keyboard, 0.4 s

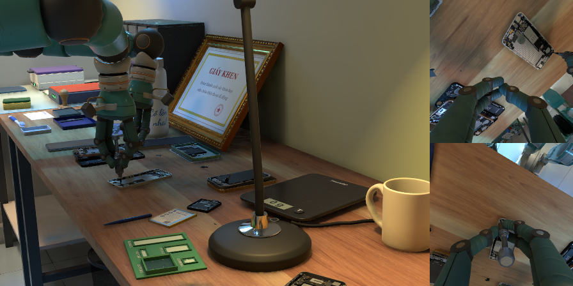R -203 327 1166, 0 100 0, -83 0 56, 4, tips 0 -11 145, 12 10 146, -12 11 145. L -202 335 1324, -20 95 -24, -33 -29 -90, 0, tips 0 4 144, 12 -4 146, -12 -5 146. Base. Camera 391, -1 25 97, 100 2 0

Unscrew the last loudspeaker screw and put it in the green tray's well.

R> a1 r5 x4
